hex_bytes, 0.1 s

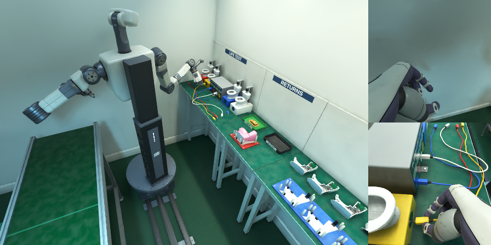R 161 851 1627, 47 84 28, 13 25 -96, 2, tips 12 33 124, 16 56 125, 7 45 63, -10 43 56, -22 42 51. L -731 769 1312, 51 82 26, 45 0 -89, 12, tips 15 -28 124, 15 -65 125, 6 -44 74, -10 -40 66, -22 -39 59. Base. Camera 894, -1 63 78, 100 2 0

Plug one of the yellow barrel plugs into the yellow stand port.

8117FA80C7F1803818FFF800800800800800800800800800800800800800800800800800800800800800E0E800800800800800800800800800800800800800800800800800800
